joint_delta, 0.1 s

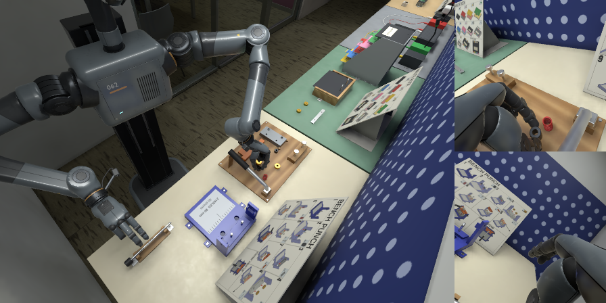R joints -17 88 -24 136 -28 -36 103, 479 -244 140, 49 8 -87, 86 13 50, 96, tips 17 -13 122, 29 106 123, 6 107 125, -13 40 67. L joints 73 80 -93 115 -134 69 -37, 525 282 58, 31 -21 -93, -37 -92 9, 4, tips 16 -31 123, 25 -59 124, 6 -44 70, -13 -40 62. Torso joints 674. Base. Camera 821 -183 874, -44 40 -80, 64 77 4

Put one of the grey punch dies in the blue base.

R501499499498501501500500t500500500i500500500m500500500r500500500 L540490534494562561489496t503490497i499510496m500500498r500500498 B500500500
